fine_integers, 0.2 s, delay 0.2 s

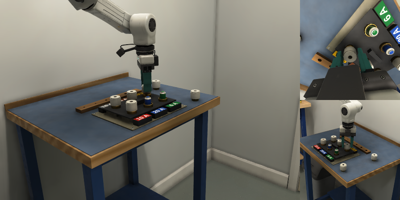R 566 -205 64, 0 0 -100, -36 93 0, 43. Base. Camera 334 826 373, 20 -93 -32, -98 -20 -3
56598,-20452,6444,5731,-30863,-46,4272,0,0,0

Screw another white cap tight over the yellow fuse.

56615,-20469,6384,19538,-24515,21,4272,8,19,-1
